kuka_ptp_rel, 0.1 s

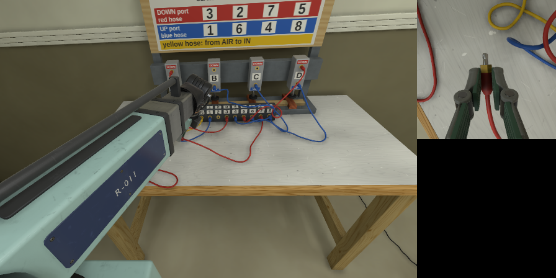R joints 19 86 52 52 25 -83 -86, 623 -93 106, 18 38 -91, 91 -42 0, 13. Torso joints 715. Base. Camera 27 -236 563, 78 4 -62, 2 -100 -5

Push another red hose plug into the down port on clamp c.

PTP_REL {A1 1.24, A2 1.16, A3 6.4, A4 6.4, A5 -0.63, A6 0.26, A7 3.42}
GRIP(0.0)
